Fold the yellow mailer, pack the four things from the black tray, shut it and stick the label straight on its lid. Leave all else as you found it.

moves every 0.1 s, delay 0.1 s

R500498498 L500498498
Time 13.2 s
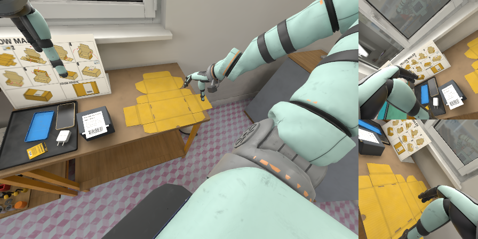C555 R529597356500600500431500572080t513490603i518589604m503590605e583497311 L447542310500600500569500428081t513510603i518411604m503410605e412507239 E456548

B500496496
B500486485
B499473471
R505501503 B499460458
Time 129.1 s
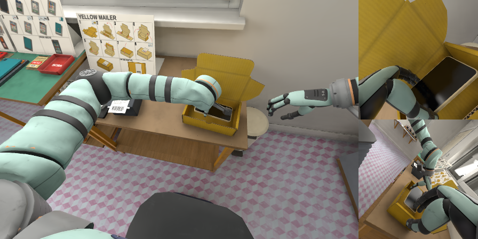C559 R569589306485599507410483539024t512521604i518557605m503558605e631552232 L523614333499600500467500406066t514502605i518424605m504424605e440564314 E514545

L498529499e501515495
L498522499
L498514499
L499505499
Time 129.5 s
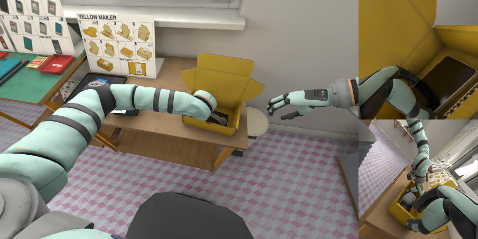C559 R569589306484599507410483539024t512521604i518557605m503558605e631552232 L522627334499600500467500406066t514502605i518424605m504424605e441571312 E514545

L499500499
Lt500472499
hold
Lt500479501i499513500m500507500
Lt500493501i500504500m500502500
Lt500501500i500499500m500499500
L499499500t500501500i500499500
Lt500501500i500498500m500498500
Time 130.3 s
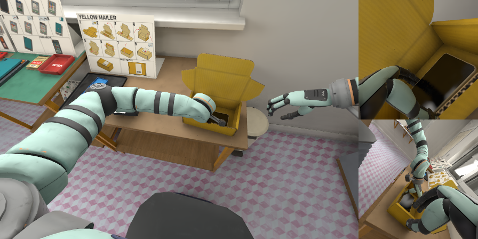C559 R569589306484599507410483539024t512521604i518557605m503558605e631552232 L523629334500600500467500406069t514504604i518423605m504423605e441572312 E514545

Lt500502500i500498500m500497500
Lt500503499i500494500m500493500
Lt499503499i500494500m500491500
Lt499502500m500491500
Lt499499501m500493500
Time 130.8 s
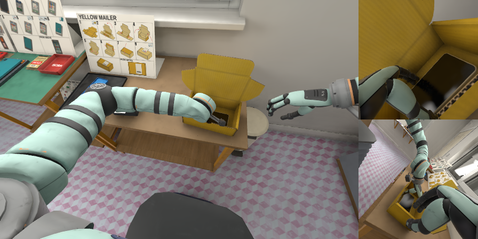C559 R569589306484599507410483539024t512521604i518557605m503558605e631552232 L523629334500600500467500406079t513508604i518416605m504416605e441572312 E514545

hold
hold
L499498499m500499500
Lm500501500
L499495499m500503500
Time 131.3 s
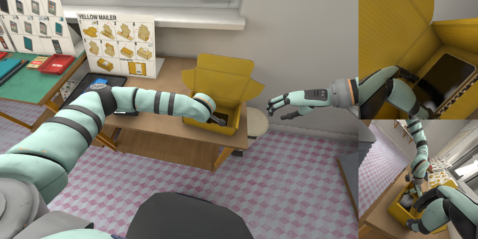C559 R569589306484599507410483539024t512521604i518557605m503558605e631552232 L523629334500600500467500406081t513507604i518415605m504411605e441572312 E514545

L499484499m500504500
L499473499
L499468498
L498468498
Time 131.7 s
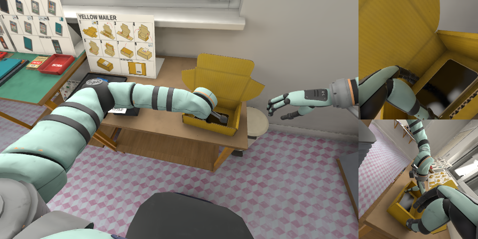C559 R569589306484599507410483539024t512521604i518557605m503558605e631552232 L523621334500600500467500406079t513506605i518415605m504414605e440569313 E514545

L496469498
L494471498e495481504
L493472498e495481504
L493475498
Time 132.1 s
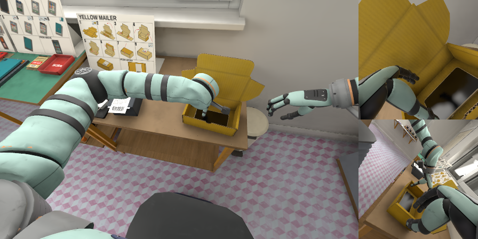C559 R569589306484599507410483539024t512521604i518557605m503558605e631553232 L521609333500600500467500406079t513506605i518415605m504415605e438561315 E514545

L495484499
hold
L499498499
hold
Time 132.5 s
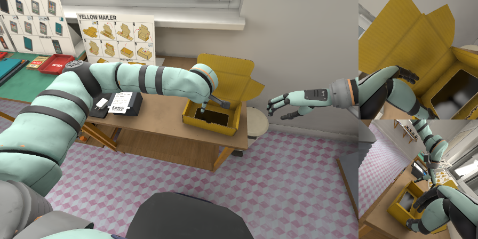C559 R569589306484599507410483539024t512521604i518557605m503558605e631552232 L520603333500600500467500406079t513506605i518415605m504415605e437557316 E514545

hold
Li499499500m500506500
Lt500502499i498498499m500526494
Lt500503499i496497499m501543476
Lt500504499i496497499m501540462
hold
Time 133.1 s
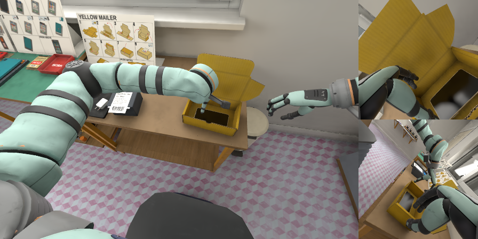C559 R569589306484599507410483539024t512521604i518557605m503558605e631552232 L520603333500600500467500406068t513508604i516413605m502441598e437557316 E514545

Lm501507482
Lm500502494
Lm500501495
L496498500500499500500t500498501i499502501
